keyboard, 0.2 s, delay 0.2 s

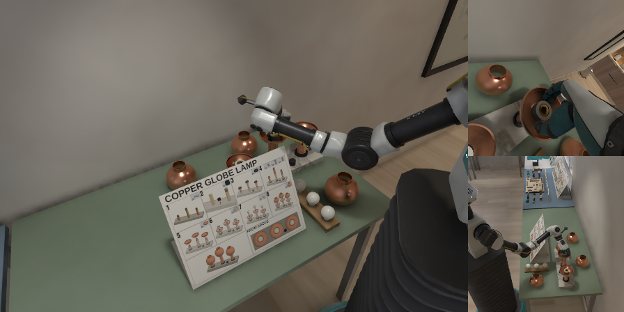R 120 662 928, 0 100 0, 44 0 90, 49, tips 15 15 124, 23 79 125, 7 78 125, -10 41 60, -22 40 55. Base. Camera 857, -3 64 77, 100 5 0

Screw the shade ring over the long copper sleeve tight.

> q25 x1 ring 1 -1 2 little 1 0 1
